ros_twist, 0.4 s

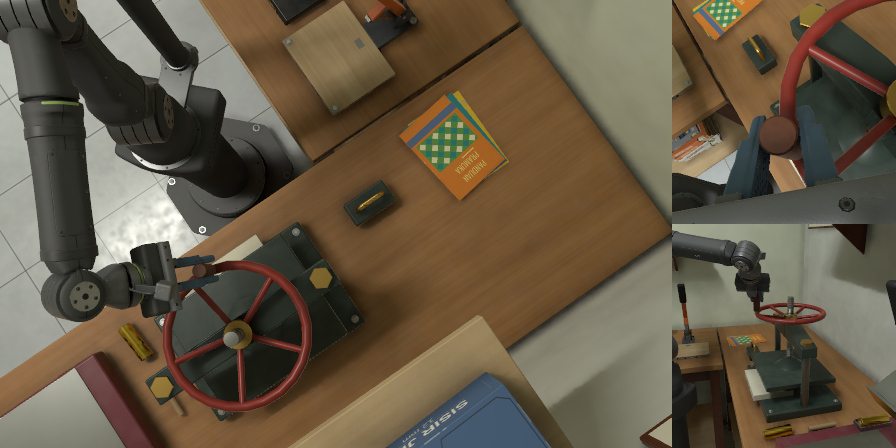R 296 242 344, -28 65 -70, 92 40 0, 24. Camera 253 457 1328, -7 -2 -100, -18 98 0

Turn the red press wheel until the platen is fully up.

twist: {linear: {x: 0.030, y: -0.031, z: 0.000}, angular: {x: 0.00, y: 0.00, z: 0.00}}
gripper: {position: 0.000}
